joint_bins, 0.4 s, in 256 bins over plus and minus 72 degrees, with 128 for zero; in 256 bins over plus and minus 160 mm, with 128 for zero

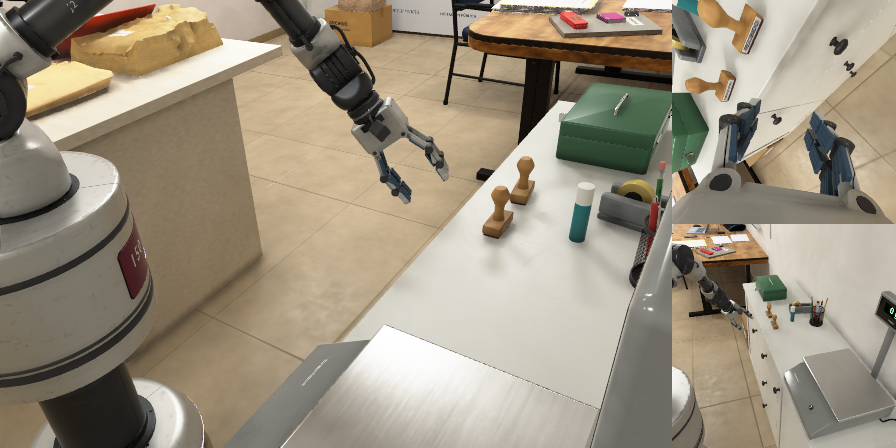R joints -14 54 91 -78 21 14, 678 63 832, 54 -23 -81, -77 25 -59, 72. Torso joints 24. Camera 384 -825 1336, 12 84 -54, 98 -18 -7

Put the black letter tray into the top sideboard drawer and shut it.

done
